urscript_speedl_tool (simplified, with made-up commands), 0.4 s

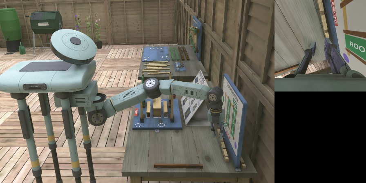R 409 834 1313, 13 99 3, 92 -11 -39, 26. Base. Camera 962, -2 39 92, 100 4 0

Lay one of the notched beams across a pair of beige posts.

speedl(in_tool([-0.023, 0.072, 0.058, -0.22, 0.42, -0.51]), a=5)
rq_move(200)
set_base([0.000, 0.000, 0.000])
